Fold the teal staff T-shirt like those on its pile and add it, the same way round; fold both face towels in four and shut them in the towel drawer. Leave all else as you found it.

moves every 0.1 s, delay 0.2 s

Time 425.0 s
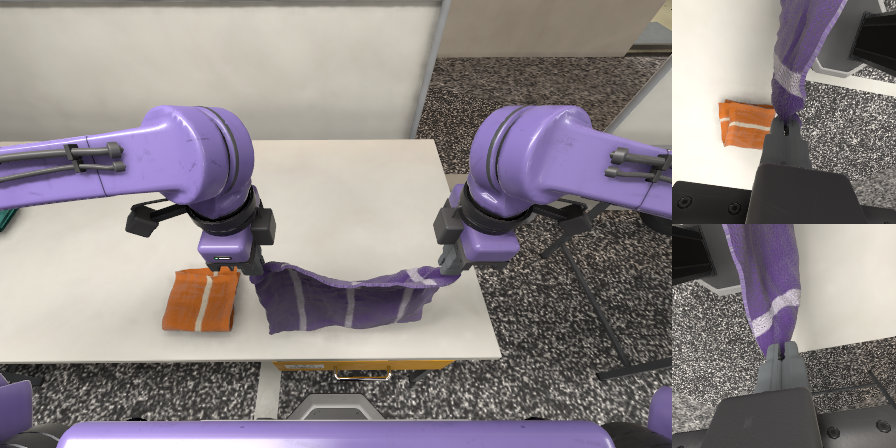C554 R543598301500600500500500600004e622556276 L470598301500600500501500400002e388552286 E500554

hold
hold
R499501500 L498501500
R498501501 L496501500
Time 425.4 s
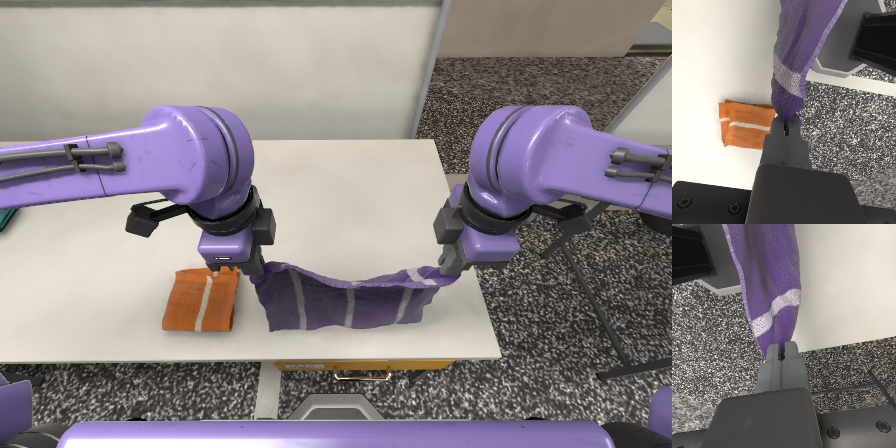C554 R543598301500600500500500600004e622556276 L470598301500600500501500400002e388552286 E500554

R497502501 L494503501
R497503502 L493503502
R498504502 L493504503
R498505503 L494505504
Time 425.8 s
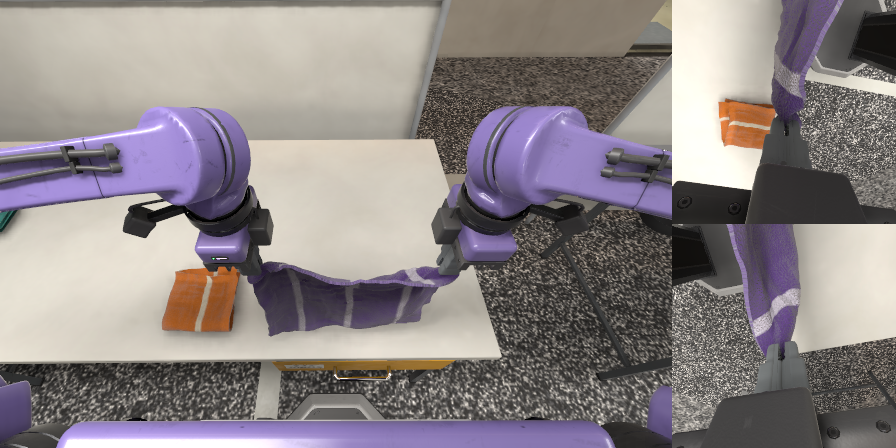C554 R542599301500600500500500600004e622556276 L469599301500600500501500400002e388553285 E500554

R498506504 L494506505
R498506506 L495507506
R498508508 L494508508
R498509510 L494509510
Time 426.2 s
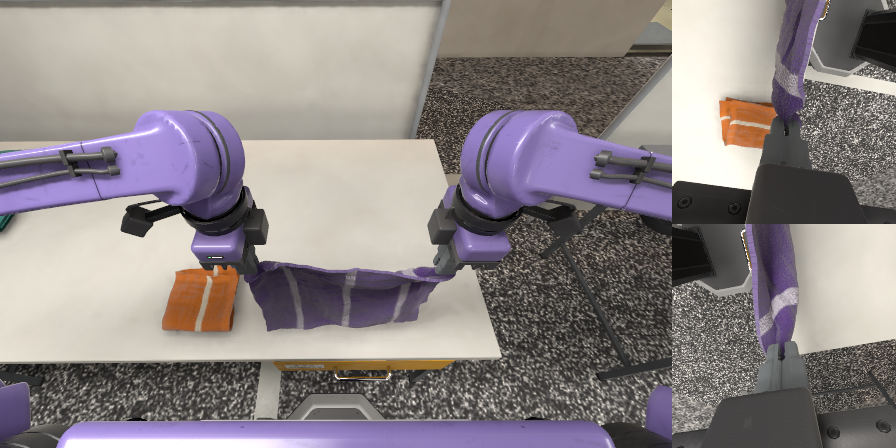C554 R541600302500600500500500600004e621556277 L467600302500600500501500400002e386554284 E500554

R498511513 L494510512
R499511515 L495511513
R499512516 L495512515
R499512517 L496513516
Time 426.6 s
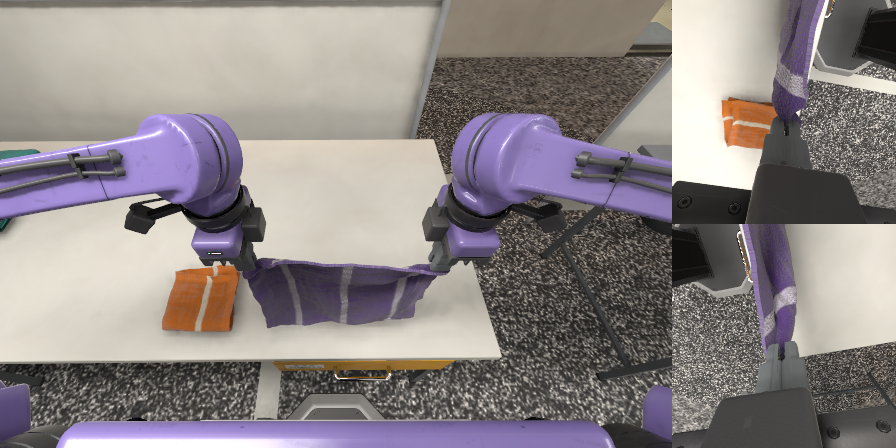C554 R541603306500600500500500600004e620557279 L465603305500600500501500400002e385556284 E500554

R499513517 L497513516
R499513518 L498513516
R499513517 L499513517e501511505
R500513518e495510508 L499513518e502513506
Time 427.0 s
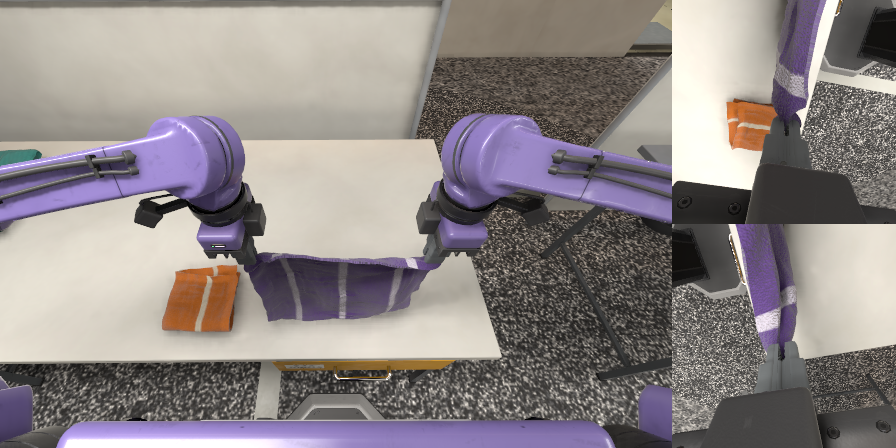C554 R541607311500600500500500600004e619559281 L464607310500600500501500400002e385559284 E500554

R500514518 L499513519e503511506
R500514520 L499514519e504509506
R500514521 L500514520e504508506
R500514521 L500515521e505509507
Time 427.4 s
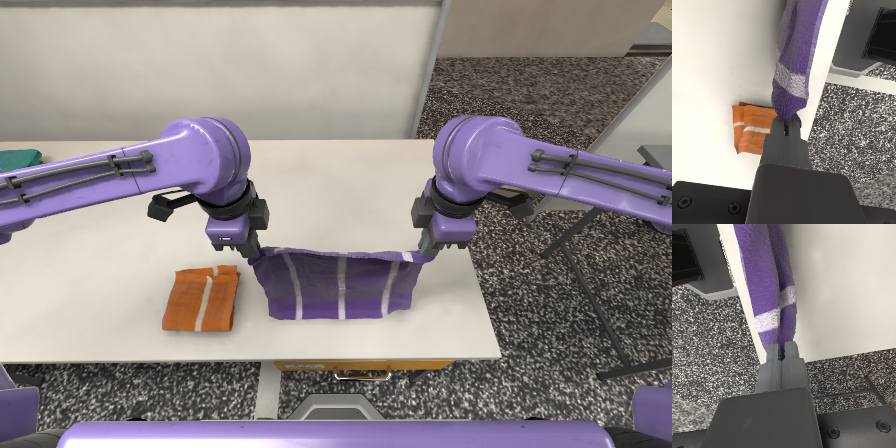C554 R540611316500600500500500600004e618561283 L464611316500600500501500400002e386562286 E500554

R500515522 L500515522e505510507
R500515522 L500515522e505511507
R500515523 L500515523
R500515523 L499515523
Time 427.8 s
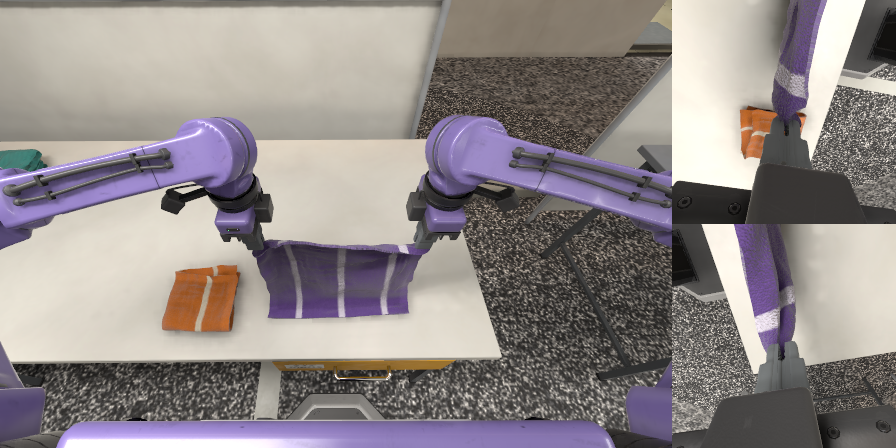C554 R540616323500600500500500600004e616564286 L464616322500600500501500400002e387565288 E500554

R500515522 L499515523
R500515522 L499515522
R500515522 L500515522
R500515523 L500515522
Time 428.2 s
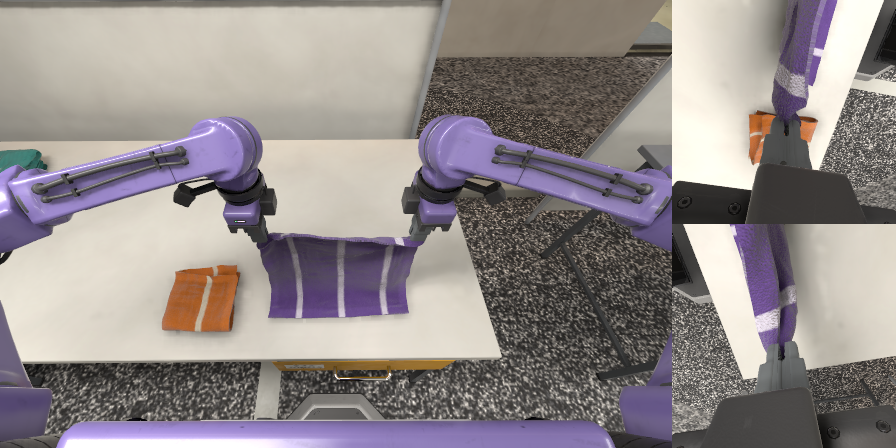C554 R540620330500600500500500600004e614567289 L464621329500600500501500400002e389568291 E500554

R500515523 L500515523
R500515524e491511509 L500515524
R500515523e491512509 L500515524e509511508
R500515523 L499515524e509512507
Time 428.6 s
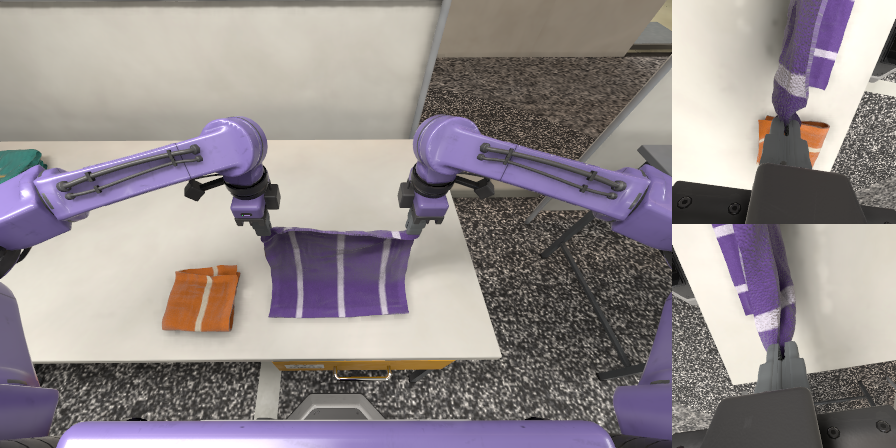C554 R540625337500600500500500600004e611569291 L464625336500600500501500400002e392570293 E500554

R500515523 L499514523e508512506
R500514523 L499514522
R500513522 L500513521
R500513521 L500513521
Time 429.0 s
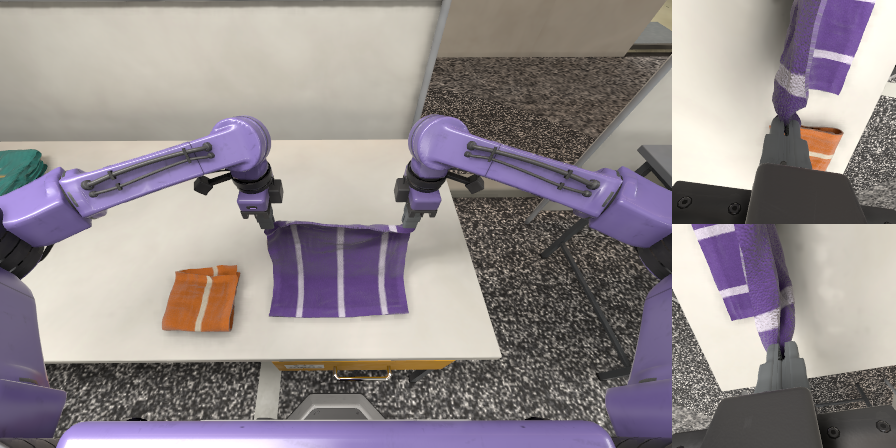C554 R540630345500600500500500600004e608572294 L464630344500600500501500400002e395573295 E500554

R500512520 L500512520
R500512518 L500512519
R500511518 L499511518
R500511517 L500511517
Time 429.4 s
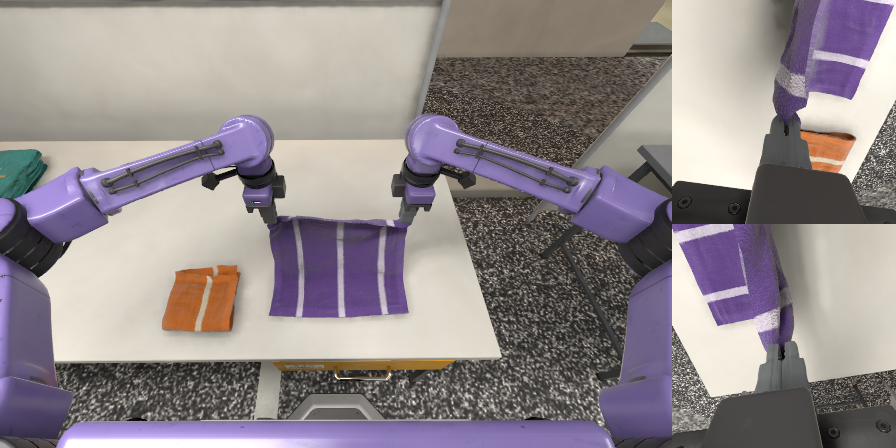C554 R540634351500600500500500600004e605574297 L464634350500600500501500400002e398576298 E500554

R500510517 L500510517
R500510516e489508506 L500510516e509509505
R500509516e489509506 L499509516
R500509515 L499509515
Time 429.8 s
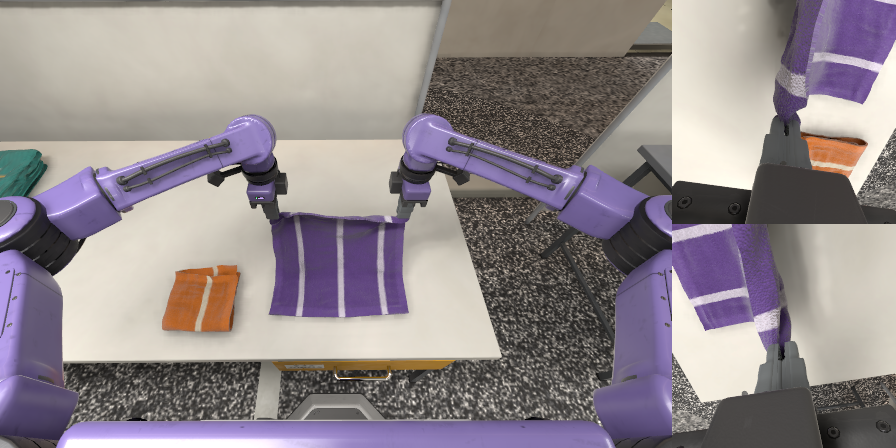C554 R540637357500600500500500600004e602576299 L464637356500600500501500400002e401577300 E500554

R500508515 L500508515
R500508513 L500508514
R500505510
L500503505
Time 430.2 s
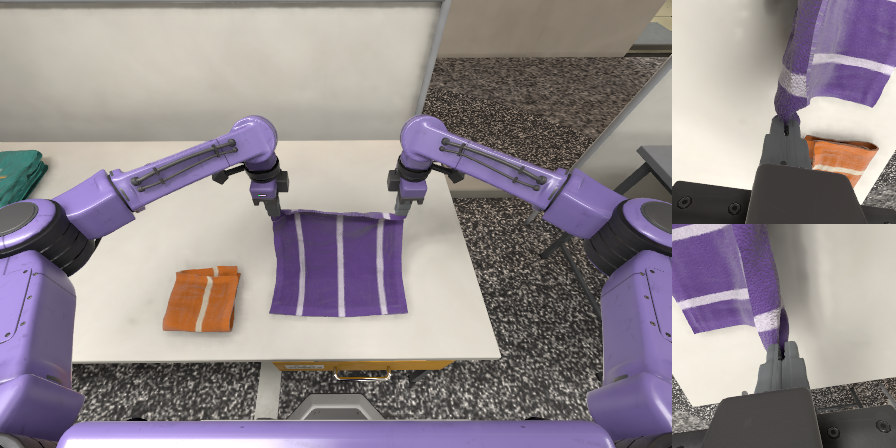C554 R540641361500600500500500600004e598579301 L463641361500600500501500400002e404580301 E500554

R500501502
hold
hold
hold
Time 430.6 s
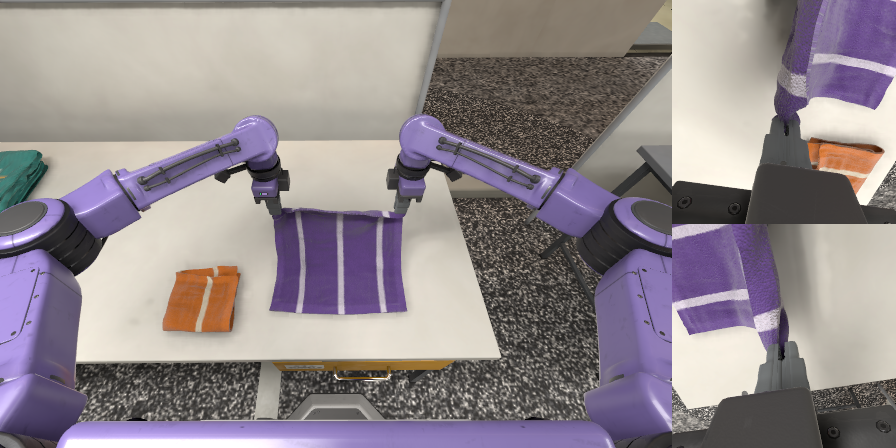C554 R540642363500600500500500600004e597580301 L463642362500600500501500400002e406581302 E500554

hold
R500508500 L499507500
R499515499 L498515499e500511499
R499521495 L498521495
R499522490500499499500 L499523490
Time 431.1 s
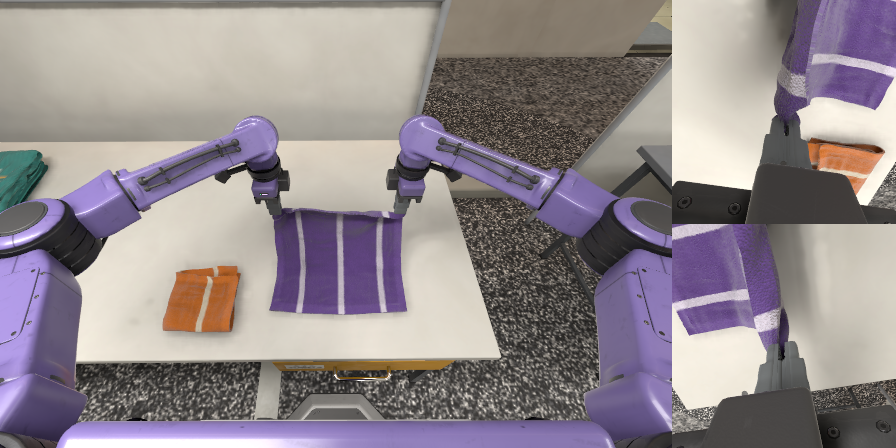C554 R540643363500600500500500600004e597580301 L463643362500600500501500400002e406581302 E500554

R500520482 L499520484
R500517475 L500517479
R501515471500500500500 L500515474
R501514470e516507489 L500514471
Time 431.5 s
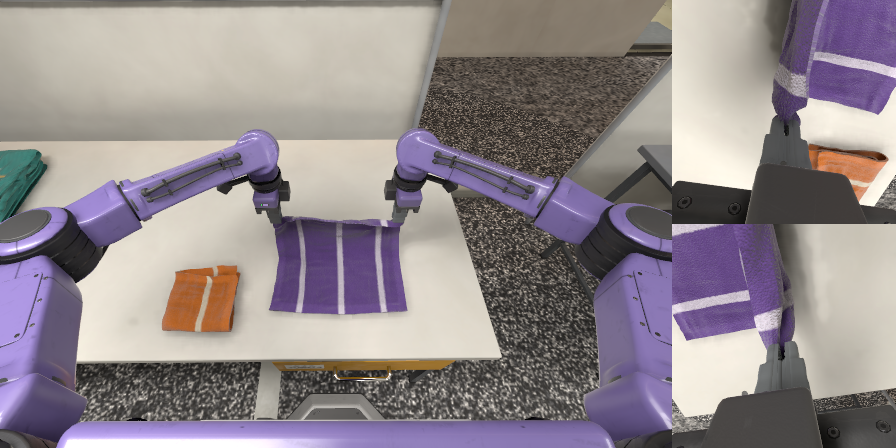C554 R540649360500600500499500600004e597582301 L463649359500600500501500400002e405584300 E500554

R501514471 L500514471
R500514472 L500514472
R500514474 L500514474
R500515474 L500515474e489508490
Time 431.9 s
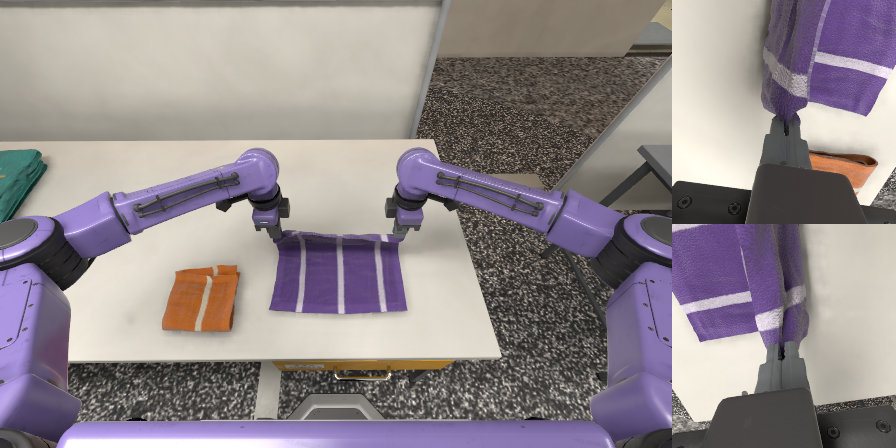C554 R540653351500600500499500600004e602583298 L463653351500600500501500400002e400585298 E500554

R500516475 L500516475
R501516476 L500516476
R501517478e507510492 L500517478
R500518479 L500518479
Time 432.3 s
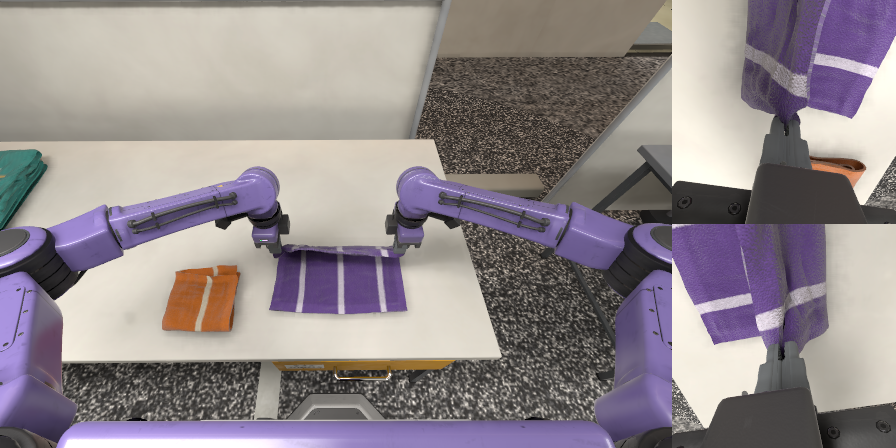C554 R540658343500600500499500600004e606585295 L463658343500600500501500400002e397587295 E500554

R500519480 L500518480
R500518480 L500519480
R501519481 L501519480
R500520481 L500520482
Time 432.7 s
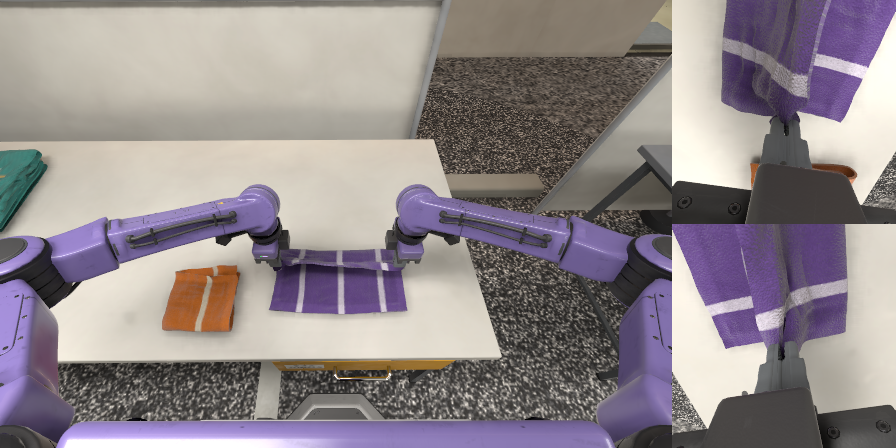C554 R540664337500600500499500600004e608588292 L463664337500600500501500400002e395589293 E500554

R501521482 L500521482e496511493
R500521484 L500521484
R500516488 L500516488
hold
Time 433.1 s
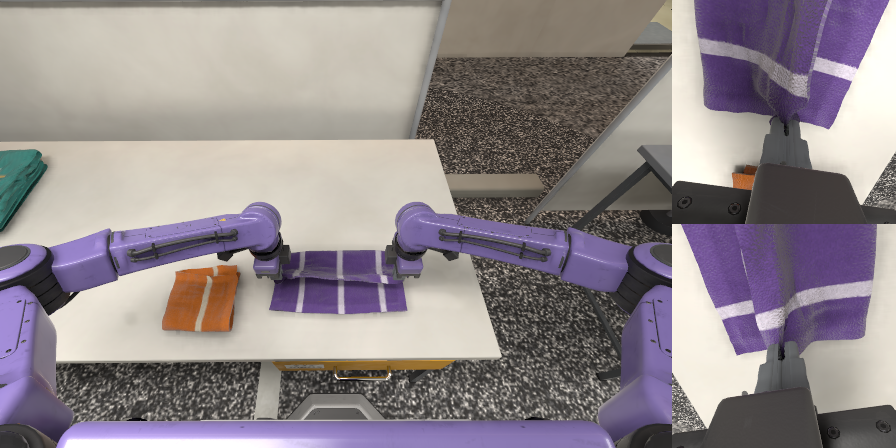C554 R540670331500600500499500600004e609590291 L463670331500600500501500400002e394591291 E500554

hold
hold
hold
hold
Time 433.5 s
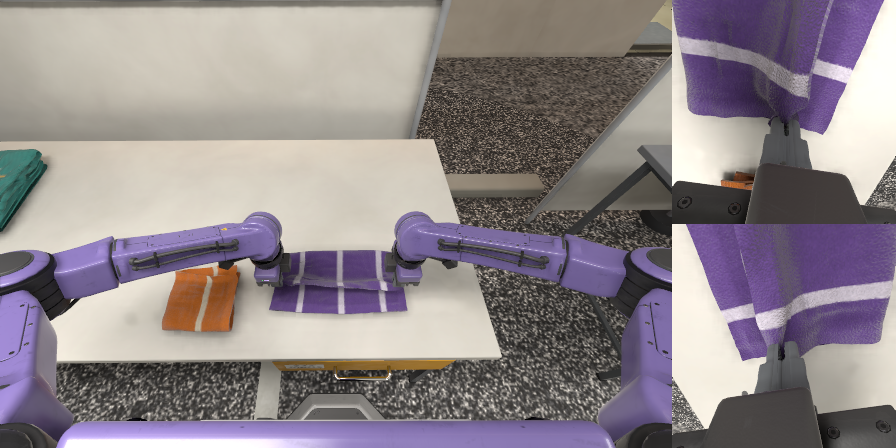C554 R540673329500600500499500600004e609591290 L463673329500600500501500400002e393593290 E500554

R501505496 L499505496
R502511493 L499511493
R503515490 L498515490
R502516490e502508495 L499516490
R501515491e501509495 L499514491
R501513492 L499513492
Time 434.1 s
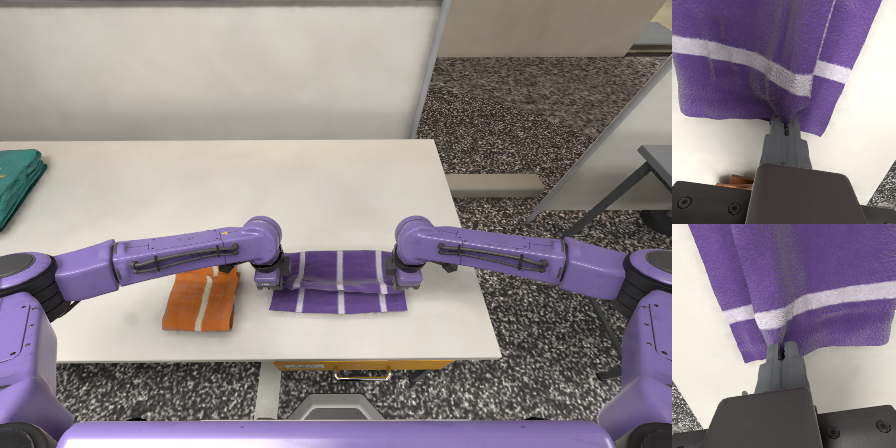C554 R540675327500600500499500600004e610592289 L463675327500600500501500400002e393594290 E500554

R501511494 L499512494
R501510494 L500511495
R500509495 L500509496
R500508496 L500507497
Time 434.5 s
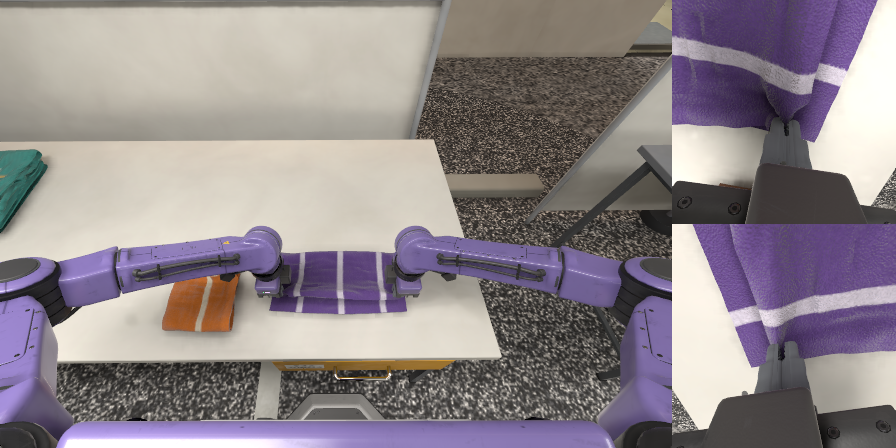C554 R541680324500600500499500600004e610595288 L463681324500600500501500400002e393596289 E500554

R500506498 L499505498
Le499505497
hold
hold
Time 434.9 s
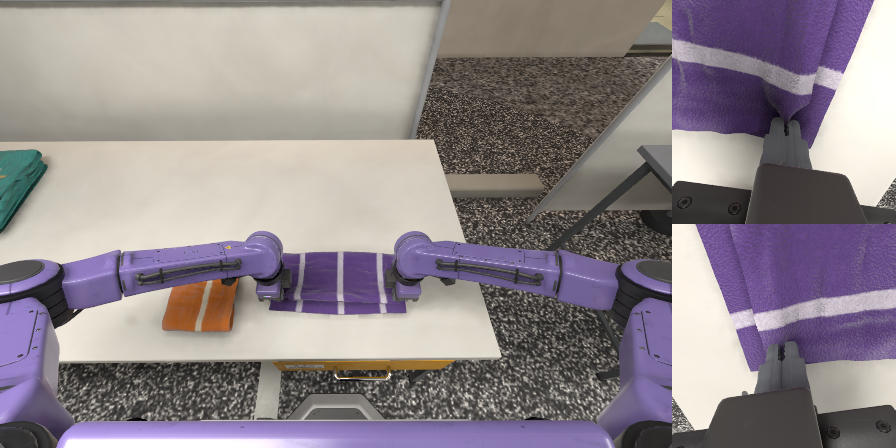C554 R541682323500600500499500600004e610596288 L463682324500600500501500400002e393597289 E500554

hold
hold
R500500498500500500508 L500500498500500500510
R500500495500500500520 L500500496500500500522
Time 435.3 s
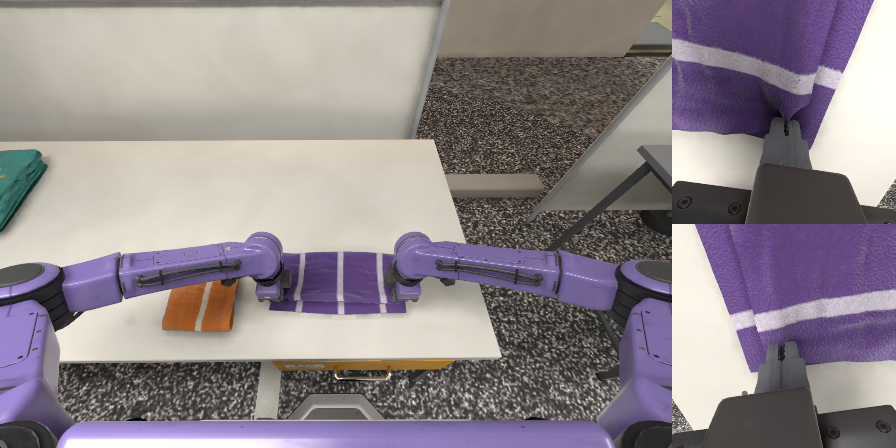C554 R541683323500600500499500600004e610596288 L463683323500600500501500400002e393598288 E500554

R500500493 L500500493
R500499492500500500510 L500499492500500500510
R500499491 L500498490
R500498490500500500510 L501498489500500500510
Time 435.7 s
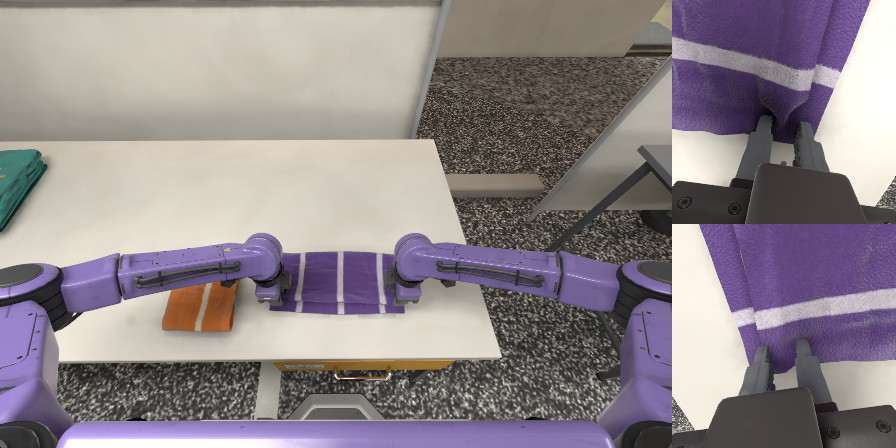C554 R541683322500600500499500600024e610596287 L463683322500600500501500400024e393598287 E500554

R500497489 L500498489
R500496490500501500500 L500497490
R500494492500504500500 L499494494500503500500
R499491493500507500505 L498490497500507500505
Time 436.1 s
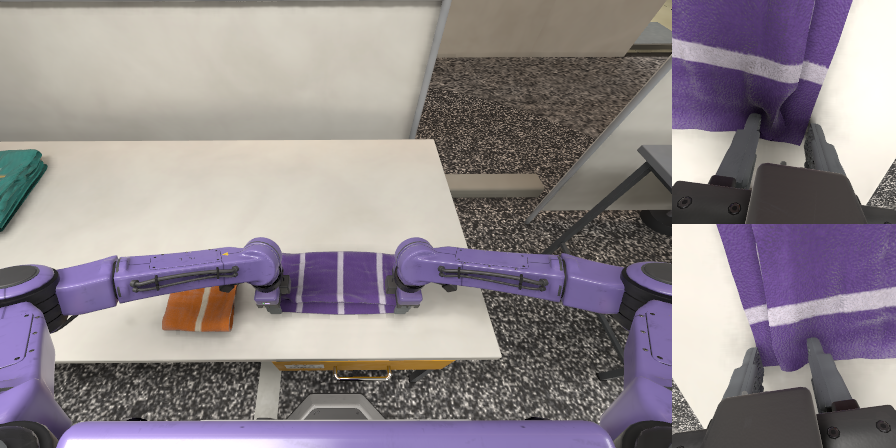C554 R541682319500600500499500600044e611595287 L463682319500600500501500400044e392597287 E500554

R499486495500509500500e504495498 L496485500500510500500
R498480496500511500500e504494498 L493480503500511500500
R497473497500511500500e504492499 L489474505500511500500
R496468497500512500505 L488468508499512500505
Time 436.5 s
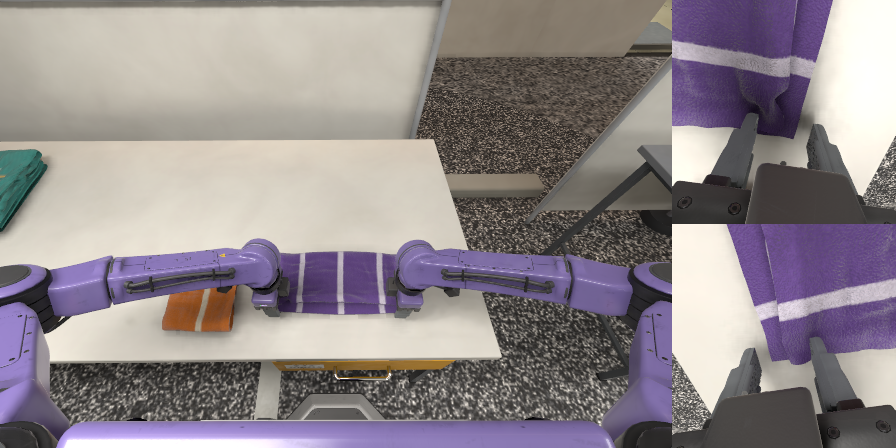C554 R540680317500600500505500600049e612594286 L462680318500600500496500400049e390596286 E500554

R495463498500511500500 L485463510499512500500
R494462498499511500500 L485462513500511500500e488483493
R496471499499508500500 L488471510500508500500
R498483499 L493483506
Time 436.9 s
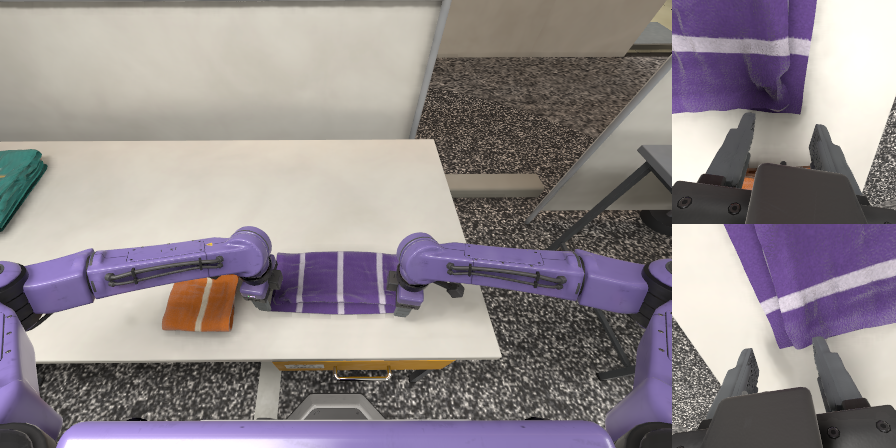C554 R540671316500600500517500599054e614591286 L459671320500600500483500401054e387591285 E500554

hold
R500498500
hold
hold
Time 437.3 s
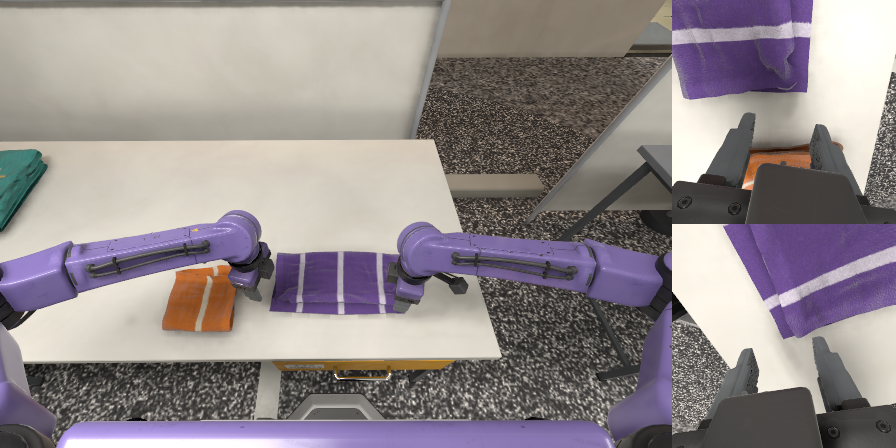C554 R539664316500600500524500597054e614587286 L456664323500600500476500403054e385588283 E500554

L501501501500504500500
L501503502500508500497
L502505503500512500500
L503506504500515500500
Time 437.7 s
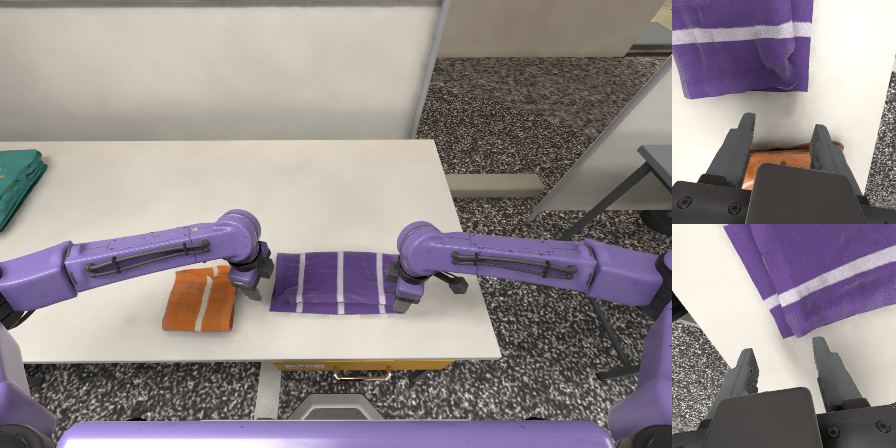C554 R538663316500600500524500597054e614587287 L456663323500600500476500403054e385588283 E500554

L503507505500517500500
L503507506500519500500
L503508506500520500500e505507503
L504508507500521500500
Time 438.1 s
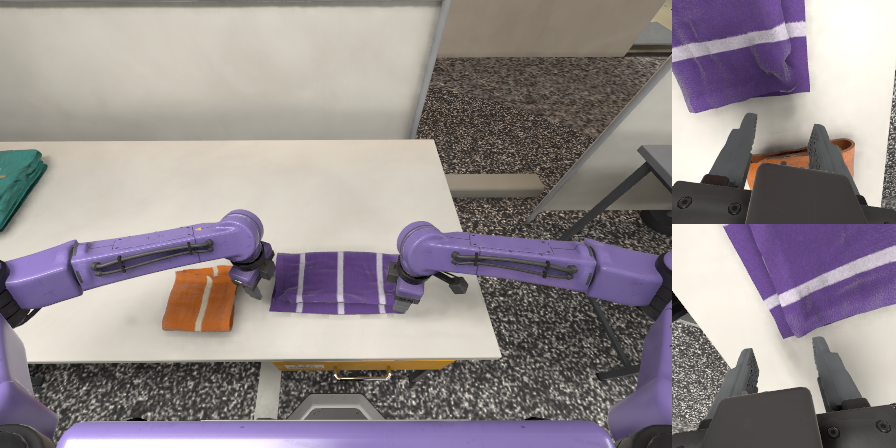C554 R538663316500600500524500597054e614587287 L457665324500600500460500409051e386589285 E500554

L504508507500522500500
L504509507500524500497
L504509507500525500500
L504509507500525500500
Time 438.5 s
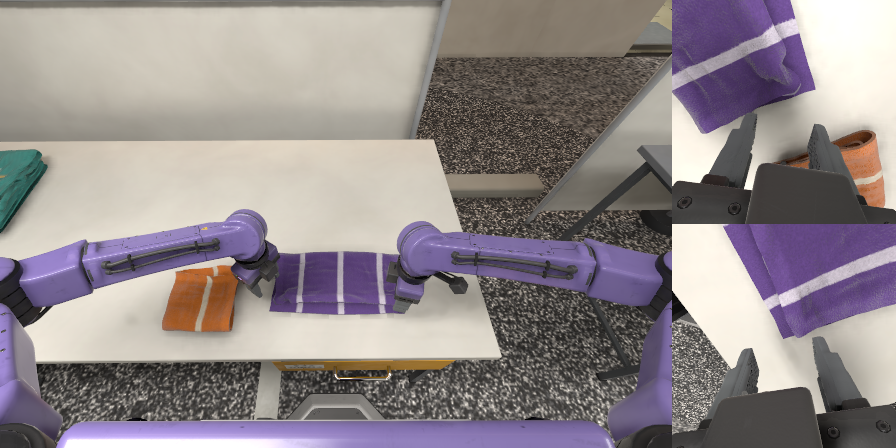C554 R538663316500600500524500597054e614587287 L458668326500600499442499418051e388591286 E500554

L504509508501525500500e506508503
L504509508501525500500
L504510508500525500500
L504510507500525500497
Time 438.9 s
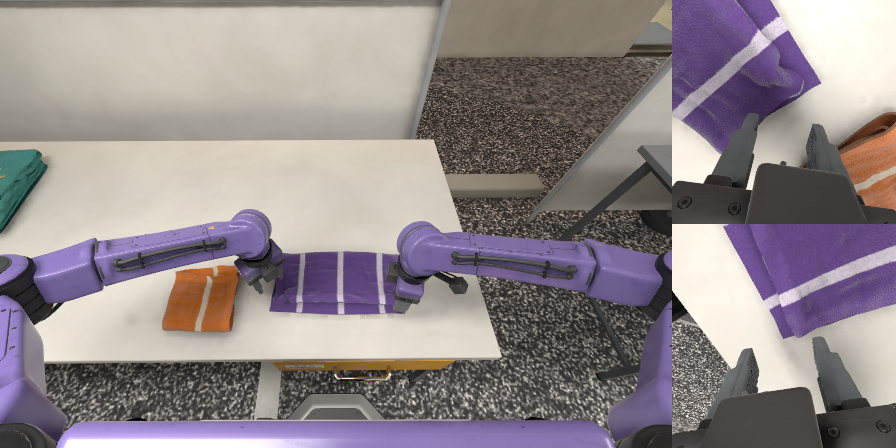C554 R538664316500600500524500597054e614587287 L459671328500600499423499436048e390592287 E500554

L504509507500524500497
L505508507500523500500
L504508507500522500500e506506503
L503508507500521500500e506508502
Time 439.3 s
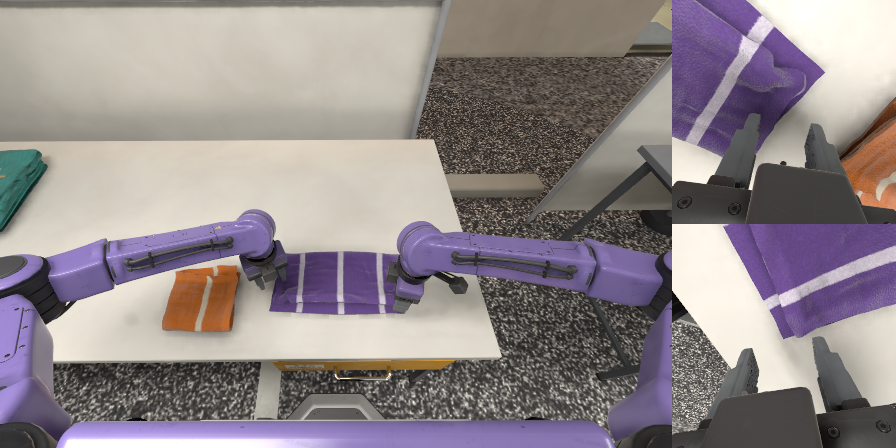C554 R538663316500600500524500597054e614587287 L460674330500600500409499459045e392594289 E500554

L503508506500520499500
L503507506500518500500
L503506505500516500500
L503505504501514500500
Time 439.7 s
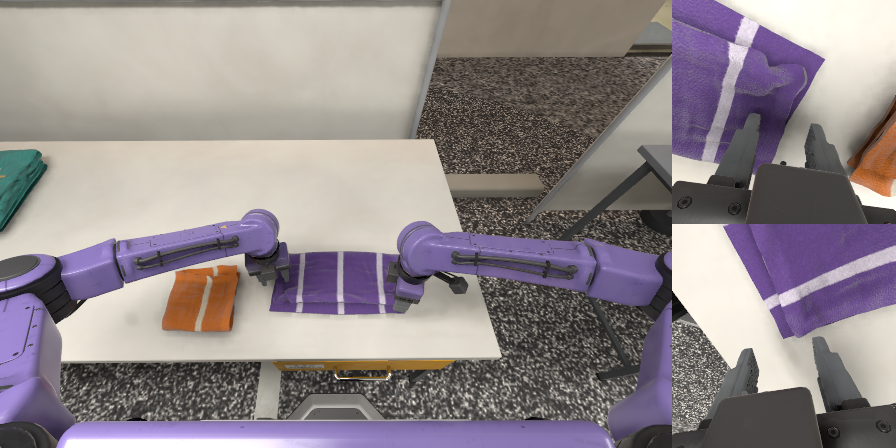C554 R538663316500600500524500597054e614587286 L461676333500600499402499481045e394596290 E500554

hold
hold
L500500500500502500500
hold
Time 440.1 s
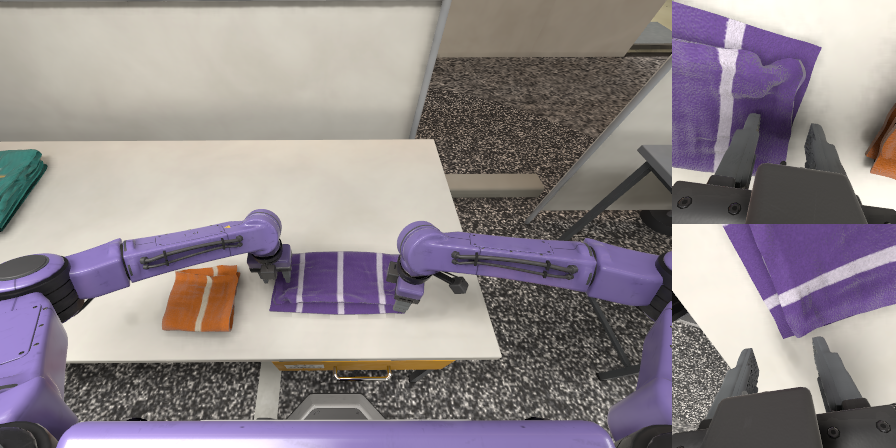C554 R538663316500600500524500597054e614587286 L462678334500600500400500497045e395597291 E500554

hold
hold
L501507498500500498500
L501514497500500496500
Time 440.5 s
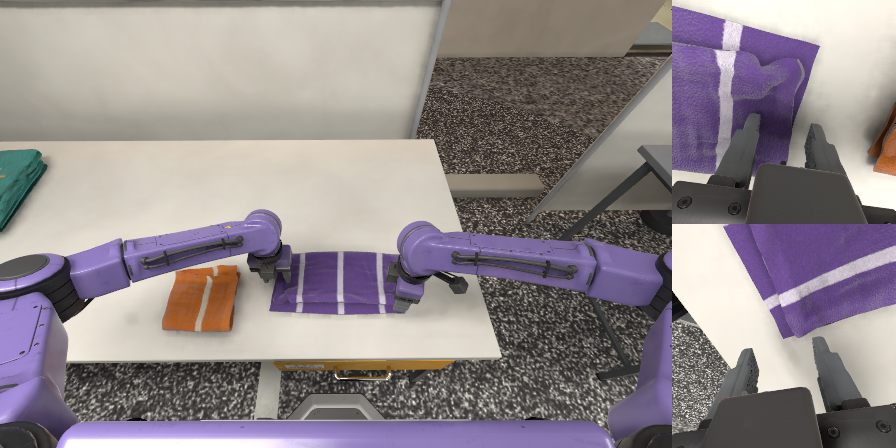C554 R538663316500600500524500597054e614587286 L462678334500600500400500499045e396597291 E500554

L501520496
L500520498e501511495
L500514499
L500508500
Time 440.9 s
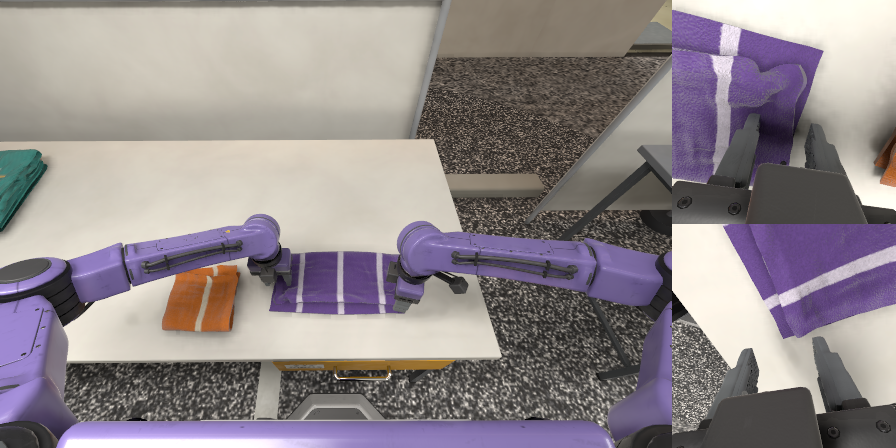C554 R538663316500600500524500597054e614587287 L462682333503600500400503499045e395598290 E500554

hold
hold
hold
L501502500500500500495
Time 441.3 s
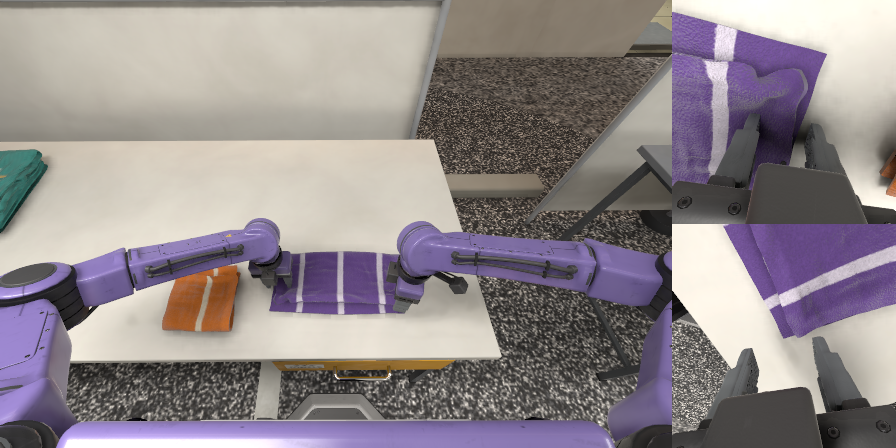C554 R538663316500600500524500597054e614587287 L463684333503600500400503499045e396600289 E500554

L502502500500500499490
L503502500
L504502499500499499494
L504502499
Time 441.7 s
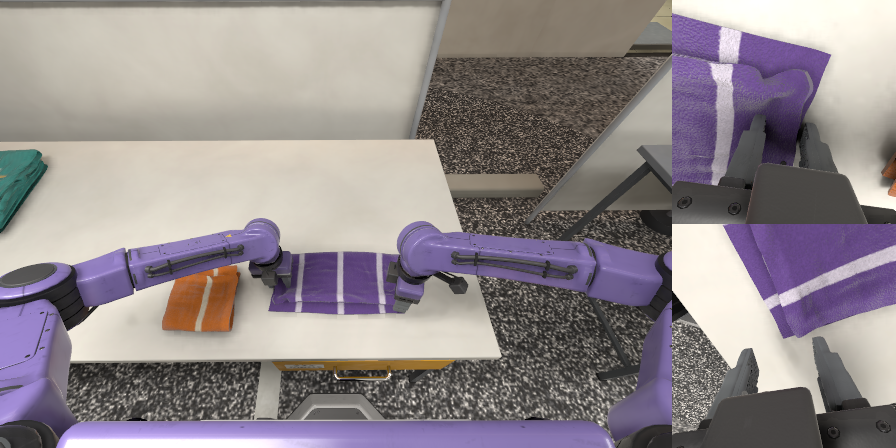C554 R538663316500600500524500597054e614587287 L463684333504600500400504499035e396600289 E500554

L504502499500500500496
L504502499
L504502500499500499495
L504502500
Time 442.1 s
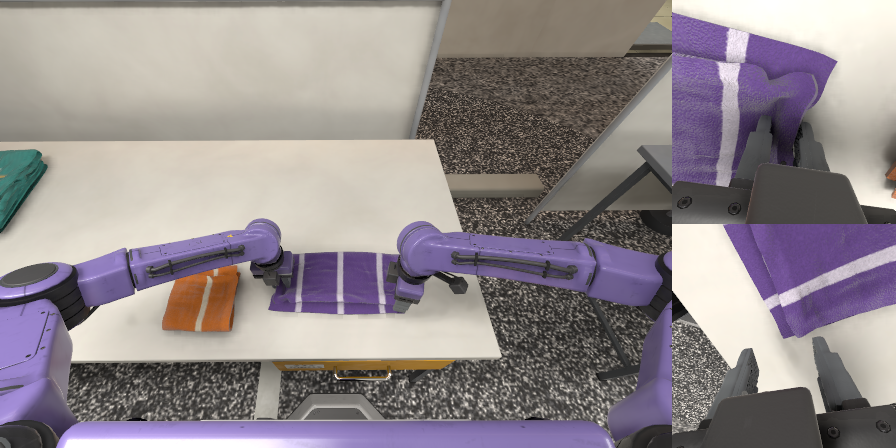C554 R538663316500600500524500597054e614587287 L464684333505600501400505499025e396600289 E500554

L504502500499500498495
L505502499500500498500
L504502499500500498497
L504502499500500498500
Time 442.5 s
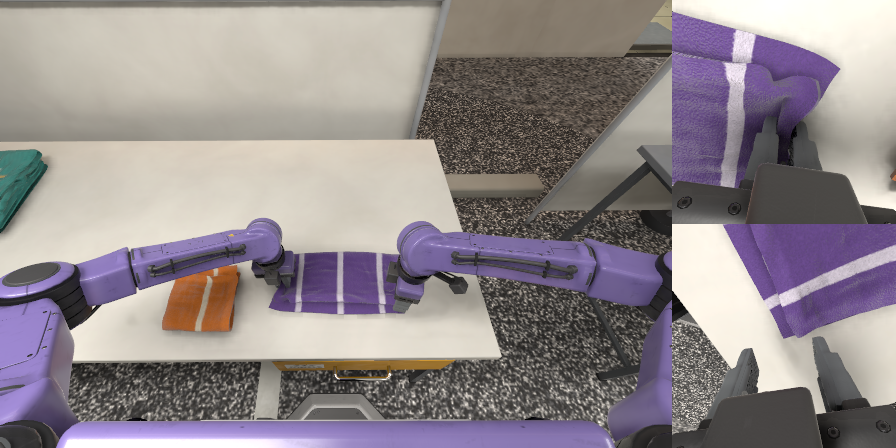C554 R538663316500600500524500597054e614587287 L465684334506600500400506499015e396600290 E500554

L504502499500500498493
L503502499500500498493
L502502500500500498495
L502502500500500499495
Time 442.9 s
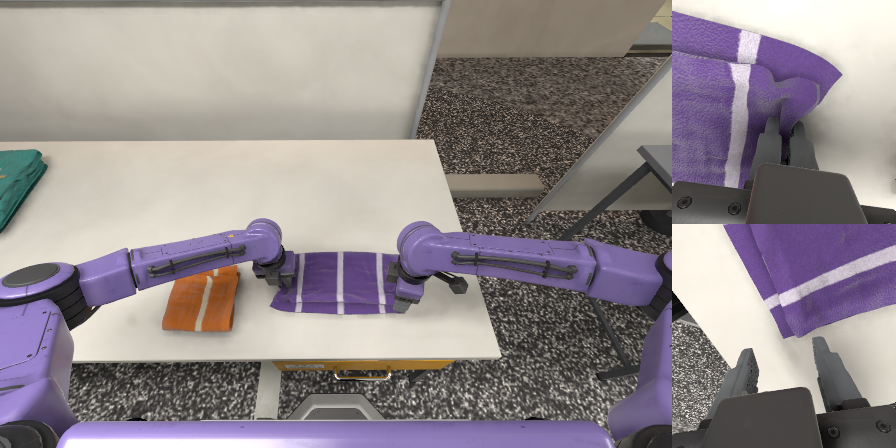C554 R538663316500600500524500597054e614587287 L466684333509600500400509499011e396601289 E500554

L501502500500500499495
hold
hold
hold
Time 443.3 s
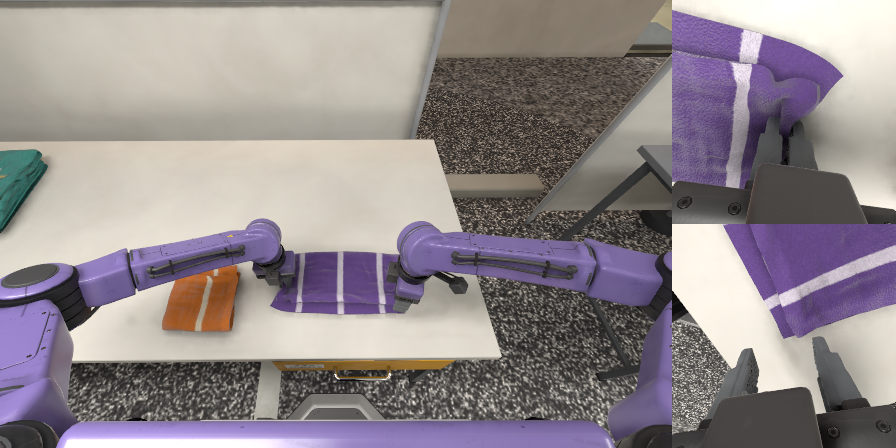C554 R538663316500600500524500597054e614587287 L467684334510600501400510499009e396601289 E500554

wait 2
L504491500
L508481500e501495504
L512474500e502492506
L514471500e504492507
L515472500e505491508
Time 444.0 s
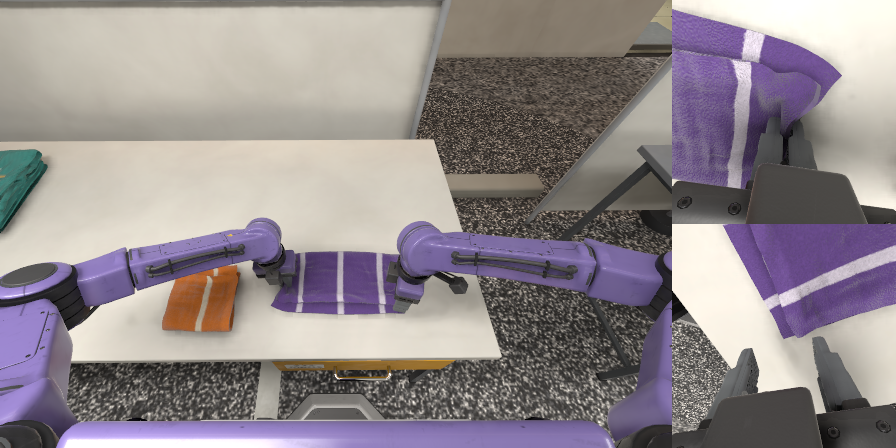C554 R538663316500600500524500597054e614587287 L468682333510599501401510499009e396600289 E500554

L515474500e507492509
L516476500e507492509
L516477500e508493509
L517478500
